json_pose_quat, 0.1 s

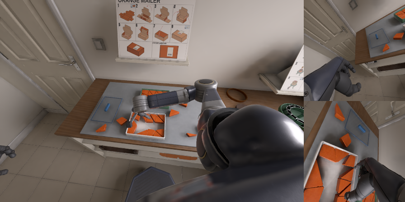R 442 -150 100, -8 -44 -89, 87 40 -27, 54, tips 15 0 124, 15 93 126, 6 43 74, -10 40 66, -21 39 60. L 382 381 264, 0 0 -100, -99 17 0, 21, tips 15 -22 124, 15 -72 125, 6 -43 74, -10 -40 66, -21 -39 59. Base. Head -27 50. Camera 101 -34 669, 57 -30 -77, -46 -89 0
{"right": {"position": [0.442, -0.150, 0.100], "rotation": [0.083, 0.502, 0.834, -0.214], "gripper": 0.054, "thumb": [0.015, 0.000, 0.124], "index": [0.015, 0.093, 0.126], "middle": [0.006, 0.043, 0.074], "ring": [-0.010, 0.040, 0.066], "little": [-0.021, 0.039, 0.060]}, "left": {"position": [0.382, 0.381, 0.264], "rotation": [0.002, -0.644, 0.765, 0.002], "gripper": 0.021, "thumb": [0.015, -0.022, 0.124], "index": [0.015, -0.072, 0.125], "middle": [0.006, -0.043, 0.074], "ring": [-0.010, -0.040, 0.066], "little": [-0.021, -0.039, 0.059]}, "base": [0.000, 0.000, 0.000], "head": [-0.476, 0.872]}

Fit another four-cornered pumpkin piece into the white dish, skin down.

{"right": {"position": [0.454, -0.142, 0.100], "rotation": [0.064, 0.568, 0.794, -0.208], "gripper": 0.053, "index": [0.015, 0.094, 0.126]}, "left": {"ring": [-0.010, -0.040, 0.065], "little": [-0.021, -0.039, 0.060]}}
